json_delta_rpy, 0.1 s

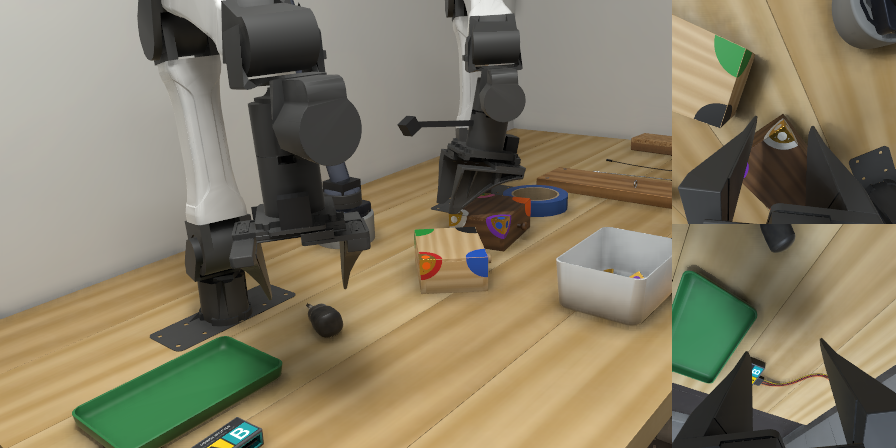R 268 -342 115, 9 -1 -100, 67 74 5, 75. L 155 74 71, -10 -17 -98, -80 60 -2, 56. Camera 757 -790 407, -66 67 -33, 73 68 -7

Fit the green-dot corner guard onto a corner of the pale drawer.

{"left": {"position": {"x": -1.7, "y": 4.0, "z": 7.3}, "rotation": {"roll": -0.2, "pitch": -1.5, "yaw": -4.7}}}
